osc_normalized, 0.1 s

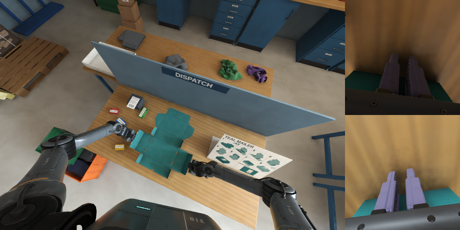R 194 -140 821, 3 13 -99, -97 25 1, 16. L 328 361 821, -4 -14 -99, 97 -26 0, 16. Base. Head 10 69. Camera 215 10 1814, 36 6 -93, 18 -98 0

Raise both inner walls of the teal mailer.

[0.000, 0.000, 0.000, 0.000, 0.000, 0.000, 0.66, 0.000, 0.000, 0.000, 0.000, 0.000, 0.000, 0.66, 0.000, 0.000, 0.000, 0.000, 0.000]
